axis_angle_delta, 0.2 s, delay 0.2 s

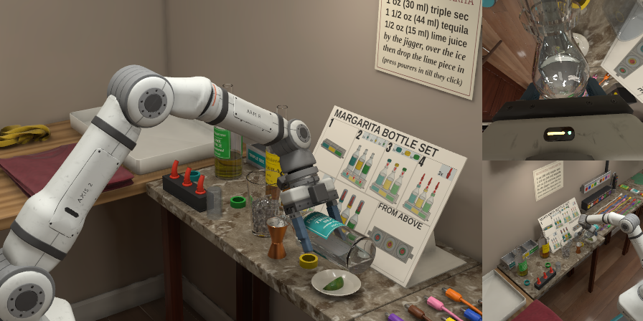R 676 16 109, 12 -53 -84, 97 23 0, 77. Base. Camera 23 -1228 865, 33 86 -38, 93 -36 0

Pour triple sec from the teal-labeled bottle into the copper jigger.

position: -0.1 0.1 0.3; rotation: -0.98 -0.18 0.00 0.7; gripper: 6.8
